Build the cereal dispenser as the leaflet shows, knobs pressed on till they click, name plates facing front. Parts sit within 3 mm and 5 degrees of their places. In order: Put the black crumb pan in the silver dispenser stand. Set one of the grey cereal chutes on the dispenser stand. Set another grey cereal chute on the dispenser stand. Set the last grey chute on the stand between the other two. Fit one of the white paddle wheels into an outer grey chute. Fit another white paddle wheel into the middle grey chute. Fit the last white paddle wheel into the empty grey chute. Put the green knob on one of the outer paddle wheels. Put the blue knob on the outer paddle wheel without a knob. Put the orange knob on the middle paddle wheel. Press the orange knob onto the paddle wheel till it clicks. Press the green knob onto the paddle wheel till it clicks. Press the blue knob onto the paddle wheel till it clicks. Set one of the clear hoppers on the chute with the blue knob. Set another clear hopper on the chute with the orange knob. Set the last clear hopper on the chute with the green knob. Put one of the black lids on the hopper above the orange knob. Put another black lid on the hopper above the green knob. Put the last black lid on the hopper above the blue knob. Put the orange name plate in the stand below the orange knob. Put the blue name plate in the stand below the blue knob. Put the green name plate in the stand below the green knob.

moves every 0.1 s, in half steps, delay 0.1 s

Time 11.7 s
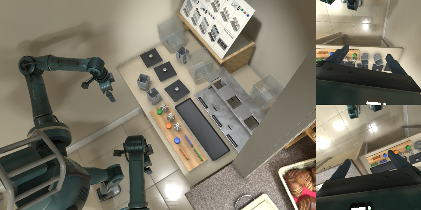C564 R459768313500600500466500594110e459723239 L412775400501600499466501594110e337724409

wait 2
L500500503502500499500
L500500506503500497500
L501500510506502495500
L502498514508502493500
L502498517509502492500e485502498
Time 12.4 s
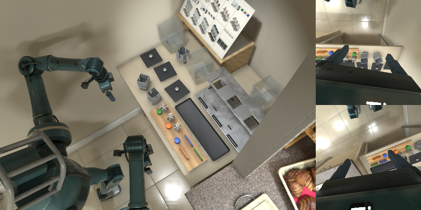C564 R459768313500600500466500594110e459723239 L412775402504600503466499594110e336725409

L501498520512502489500e482504497
L504496523515504487500e480508499
L504496526517504486500e477510498
L507494529518504484500e476514500
L508490527520506483500e476516500
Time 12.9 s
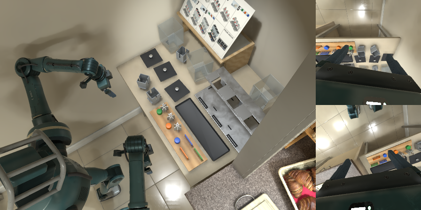C564 R459768313500600500466500594110e459723239 L413773409517597517469489594110e330728409

L511488528523508480500e474520501
L512484529524510479500e474524501
L515480527526510478500e474526501
L520476523527512476500e477528501
L523472517529514475500e479530503
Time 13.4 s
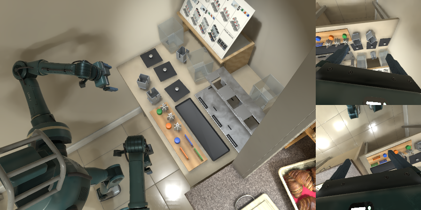C564 R459768313500600500466500594110e459723239 L417769416538585535473473593110e323734409

L526466512530516474500e481530503
L529460506532518472500e484532503
L531452499535520470500e488540505
L536444490538522467500e492540507
L547428480540524460500e499538508
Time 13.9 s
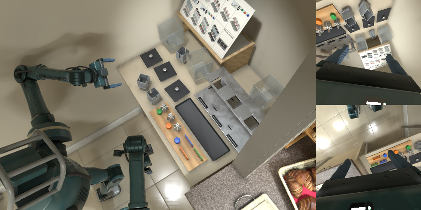C564 R459768313500600500466500594110e459723239 L425757417566557549479452585110e319744410

L560410474540528452500e506538510
L567396468541534446500e512534511
L565390456539538445500e516532512
L558392442541542446500e519528513
L546402425543544449500e518522511
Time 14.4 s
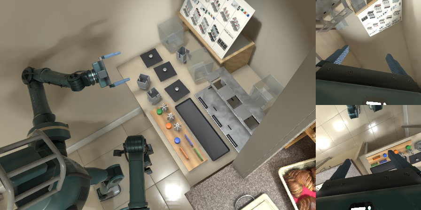C564 R459768313500600500466500594110e459723239 L440732408593506537475435572110e322752413

L532416409546548455500e523518512
L520434392549552462500e525520510
L510454380552552468500e528518510
L500478370556552475500e532516509
Re498498501 L491502365558554481500e535510509
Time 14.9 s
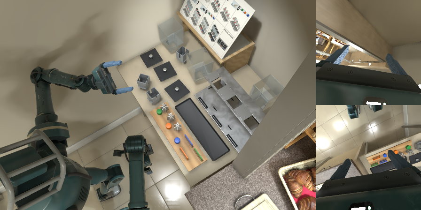C564 R459768313500600500466500594110e459723239 L446714380593466485476416549110e329758416

L485522367560554487500e539508508
Re500502500 L479540370566552493500e542500509
L477560382565546499500e541496507
Re500500500 L474574403566542503500e539488506
L478590426568536507500e540484503
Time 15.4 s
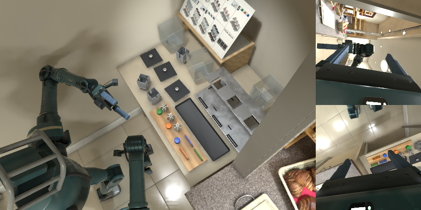C564 R459768313500600500466500594110e459723239 L440726344568490427483401498110e341758419

L481596450570530510500e537478502
L485602473570522513500e533476501
L489600496568514515500e528472499
L493594517567510516500e526470499
L496584535565504517500e524468497
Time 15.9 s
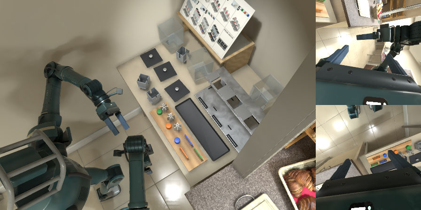C564 R459768313500600500466500594110e459723239 L437750338552541425488417446110e348753419

L498574549563498517500e520468496
L500560561560494514500e514466495
L500546567556492512500e512468495
L500534569550490512500e513472494
L500524569546488510500e510474494
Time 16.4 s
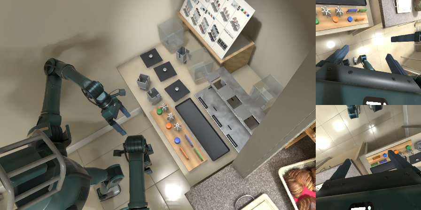C564 R459768313500600500466500594110e459723239 L437767353546580462500457410110e353744418

L500514567542486509500e508472493
L499506559535486507500e505474493
L498502552531488505500e503480495
L497500545525490505500e503484495
L496496535520492504500e502486496
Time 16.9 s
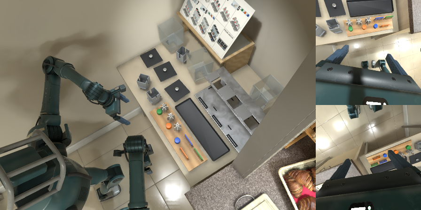C564 R459768313500600500466500594110e459723239 L436770370543590497513491401110e354738416

L497496524514494501500
L499498514508496501500
L500500506
hold
hold
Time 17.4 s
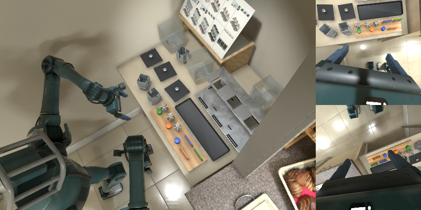C564 R459768313500600500466500594110e459723239 L436769375542591507517500401110e355736415

L500500500 B502500501
B509501504
B521503510
B535505517
B546507523
B554508526
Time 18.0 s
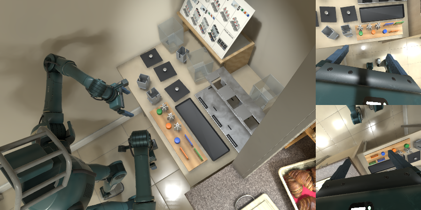C564 R468768322500600500463500593110e473723251 L442769382542591508521500402110e360736422

B559509529
B561510530
B560510529
B556508527
B548507524
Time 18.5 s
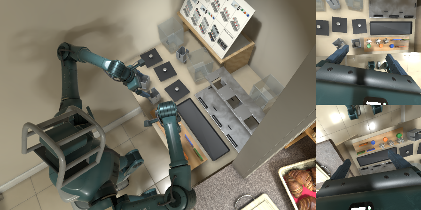C564 R489768347500600500454500589110e498723274 L457769405540591512530499405110e371736434

B537506519
B525504513
L496498498 B512502506
hold
hold
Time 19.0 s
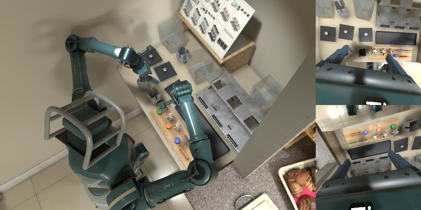C564 R501768365500600500448500586110e514723292 L466770420539591515536499407110e378736444

hold
hold
hold
hold
R503512500500504500460
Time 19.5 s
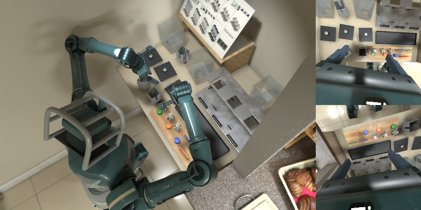C564 R500768364500600500449500586110e514723291 L465769419540591515536500407110e377736444

R507528502500508500460
R508540503500518500460
R510546502500528500460
R510550502500534500460
R510550502500536500460
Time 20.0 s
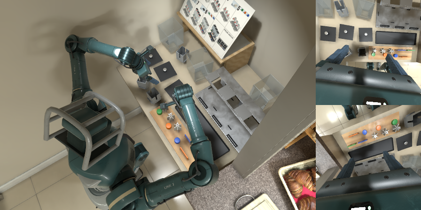C564 R502777364500600500463500593075e516727291 L465769420540591515536499407110e378736444

R510550502500538500460
R511550504500538500460
R511552504500536500461e504510502
R511550504500536500500
R510550502500538500500
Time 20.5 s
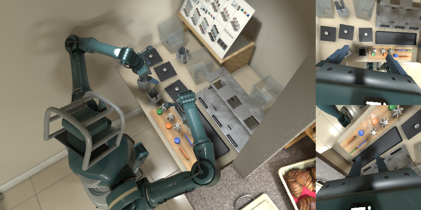C564 R505791365500600500498500600030e518731292 L465769420540591515536500407110e378736444

R510550502500538500500
R510550502500536500500
R511550504502536499500
R511550504502538499500
R510550502500538500500
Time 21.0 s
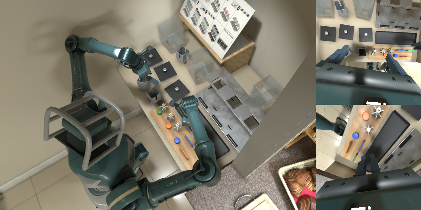C564 R508805366500600500533500595013e519736294 L465769419540591515536500407110e378736444

R510550502500538500500
R511550504500538500500
R510552502500536500500e501516510
R508550503501536502500e501516510
R508550503501538502500
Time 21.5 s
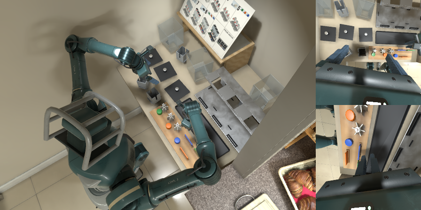C564 R511819366500600500563500577013e520741296 L465770420540591515536499407110e378736444

R507552502500538500500
R507552502500534500500
R507552502500530500500
R504544502500520500500
R503534500500510500500
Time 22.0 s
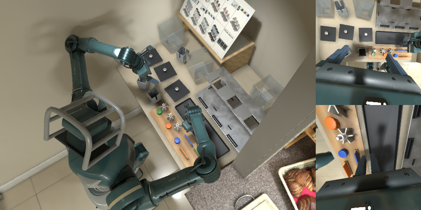C564 R513832367500600500584500554013e520748299 L465769419540591515536500407110e378736444

R500518500502504499500
R500506500
hold
hold
hold
R495508494500498500500
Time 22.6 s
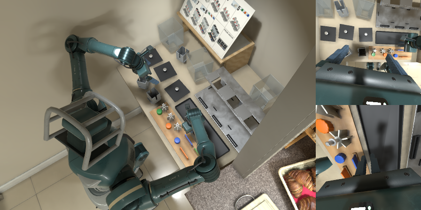C564 R513836367500600500586500551013e520749300 L465769419540591515536500407110e378736444

R489520491
R491540492498498501500
R496554495
R499542498
R500520500
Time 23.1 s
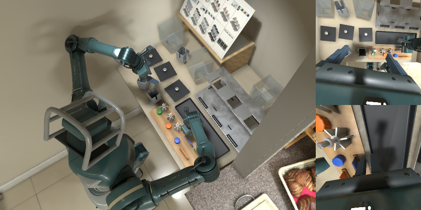C564 R512844365500600500585500552013e520754301 L465769419540591515536500407110e378736444

R499518498500500500495
hold
R495518497497498503497
hold
hold
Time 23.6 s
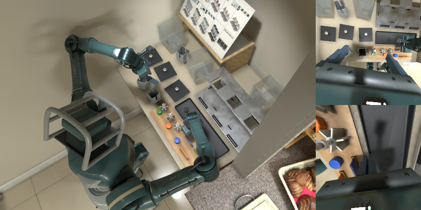C564 R513844366501600501585498553000e520753301 L465769419540591515536500407110e378736444

hold
hold
hold
R495518494498500501514
hold
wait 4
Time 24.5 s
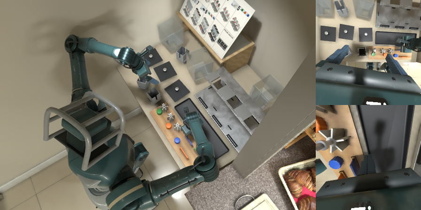C564 R513844366502600501585498553000e520753301 L465769419540591515536500407110e378736444

hold
hold
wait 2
R500508497
R500496497
R503470497
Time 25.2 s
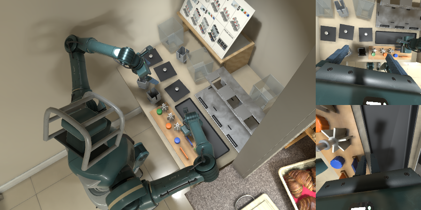C564 R512844365501600500585499553014e520753301 L465769419540591515536499407110e378736444

R502444499e499462490
R497440500
R496456498
R499486498
R500508500
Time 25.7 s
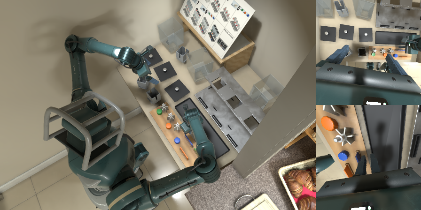C564 R511832365501600500585499553014e520746298 L465769420540591515536500407110e378736444

R500512500
R500506500501500502500
hold
hold
hold
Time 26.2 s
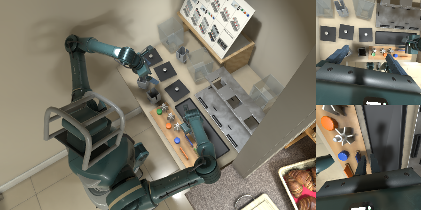C564 R511834365500600500585500553014e521747298 L465769419540591515536500407110e378736444

R504506505
R509514508
R512528508497502500500
R511540509
R507544508500502500500
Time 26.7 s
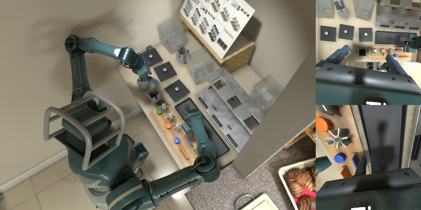C564 R514840367500600499586500552014e520751301 L465769420540591515536500407110e378736444

R503542503
R500528500
R500514500
hold
hold
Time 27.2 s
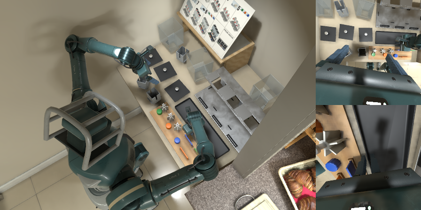C564 R514846367500600500586500551014e520755302 L465769420540591515536500407110e378736444

R500500500500500500495
hold
R500500500500500500497
R499500498500500500497
hold
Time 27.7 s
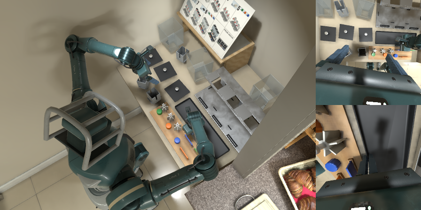C564 R514846367500600500586500552003e520755302 L465769420540591515536500407110e378736444

R502500499500500500497
hold
hold
R500500500500500500504
hold
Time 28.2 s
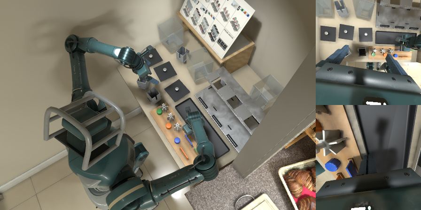C564 R514846367500600500586500552002e520755302 L465769420540591515536500407110e378736444

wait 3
R500496500
R500488500
R504468502
R514454507
R534456515
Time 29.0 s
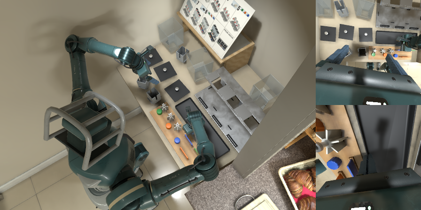C564 R515842367500600499586500552002e520752301 L465769420540591515536499407110e378736444

R558472524
R579492532
R588506537
R588510537503502500500
R578508535
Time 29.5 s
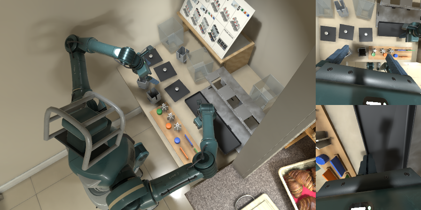C564 R533838375499600500586501552002e518759308 L465769420540591515536500407110e378736444

R556504528
R533502519
R516500510
hold
hold
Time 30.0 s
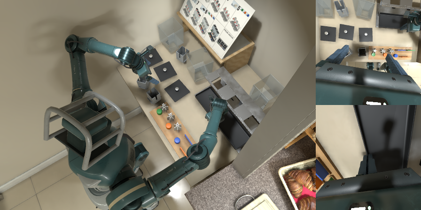C564 R544838380500600501586500551002e514764315 L465769420540591515536500407110e378736444

hold
hold
R506496500
R510494502500500497500
R507498502
R501504502499500498512
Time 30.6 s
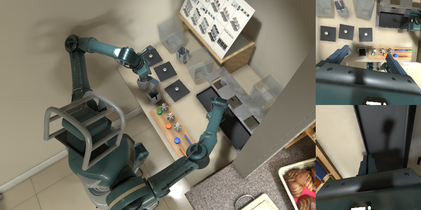C564 R545838381501600501586499551002e513764315 L465769420540591515536500407110e378736444

R500504500500500500500
hold
hold
hold
R501500502502500496500
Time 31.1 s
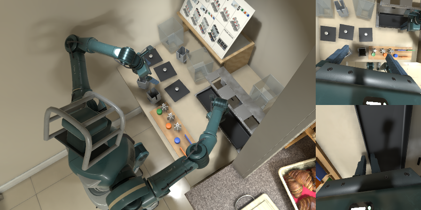C564 R545838381501600501586499551014e513764315 L465769419540591515536500407110e378736444

R503502503505500490500
R507504505508500485500
R514504509513500478500
R524502516516500473500
R533502519518500471500e505480490 Le500500500
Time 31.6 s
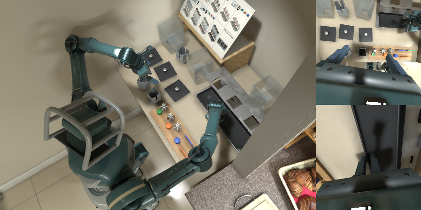C564 R548839383517598510584480551014e516761311 L465769419540591515536499407110e378736444

R538502522519500470500
R537502524518500471500
R531504521516500476500
R527506519511500480500
R519506513507500486500
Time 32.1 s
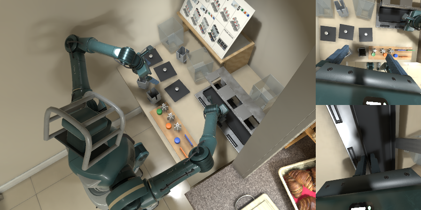C564 R557840388540589523576454546014e516759311 L465769419540591515536500407110e378736444

R514504507505500493500
hold
Re503506495
R507502502
R506502500e505510493
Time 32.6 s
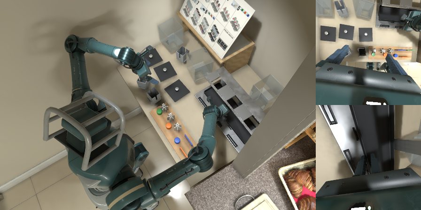C564 R558840389542587525575451545015e516760311 L465769419540591515536500407110e377736444

Re500508494
hold
R506502500500500497500
hold
hold
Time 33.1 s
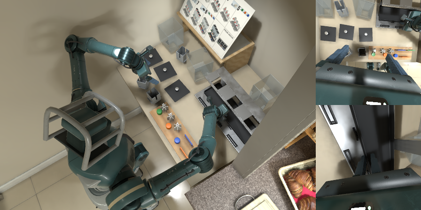C564 R558840389542587525574451545015e516760311 L465769419540591515536500407110e377736444

R500490497 L503492500
R495476494 L504478499500502497500
R482456489 L509458495502504493500
R466442485501498502500 L512442492505504490500
R444440491502496506500 L516424491505506488500
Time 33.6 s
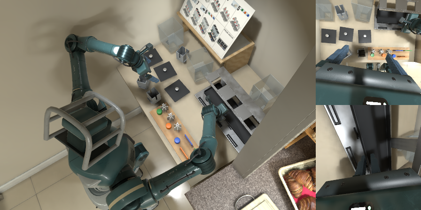C564 R554832386542587526574451545014e518752306 L467761419544589515534500406110e378734443

R425446499503496513540 L518416493505508485500
R410454507503494519540 L516420494505508485500
R403460510504494523540 L513434494505506488500e504476489
R398466514504492523540 L512452495503502492500
R398470517504492523540 L506472498
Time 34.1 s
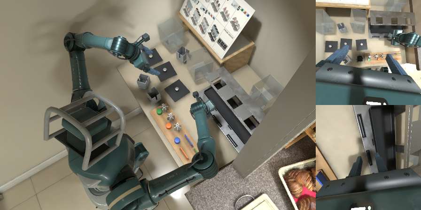C564 R533821388528591530579460547042e519744302 L470743417554582516528500404110e380729441

R398472520504492523500 L503488500
R396474521504492523500
R398476526505492524500 L500500500
R397476531505494524500e488496523
R398480536504492523500
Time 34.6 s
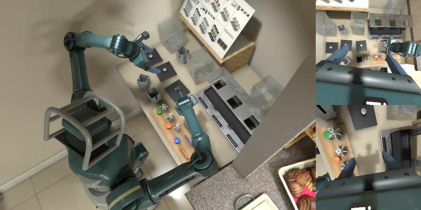C564 R502813395503593536583477552078e517742305 L471741416555582516529500404110e381727440

R401482541504492523500
R405490549505492524500
R410494558505492524500 L500500500500502500500
R412500561504492523500 L500500500
R416506562504494523500
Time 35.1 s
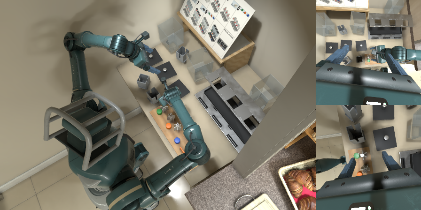C564 R479811407483590539582491557078e512746315 L471741416555582516528500404110e381727440

R431520552503496519500
R450532541503496513500
R471532525
R489528509
R498516501501500502500
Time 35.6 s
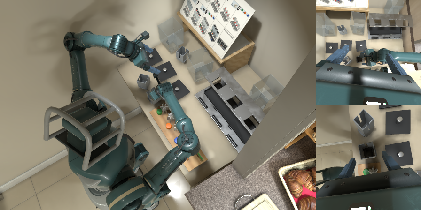C564 R465818418471587540580499560078e504757326 L471741417555582516528500404110e381727440

hold
hold
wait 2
R496508501499500498500
R490520504
R484538512499500498500
